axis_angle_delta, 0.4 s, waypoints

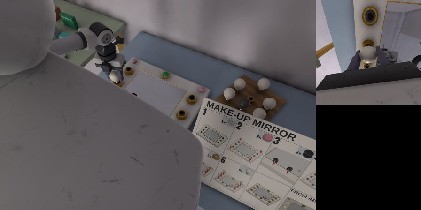R 567 302 85, 1 0 -100, 29 -96 0, 43. Base. Camera 164 -209 787, 44 33 -83, 53 -85 -6

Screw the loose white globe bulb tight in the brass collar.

position: 0.1 0.0 0.0; rotation: 0.01 0.00 -1.00 52.6; gripper: 4.0
base: 0.0 0.0 0.0
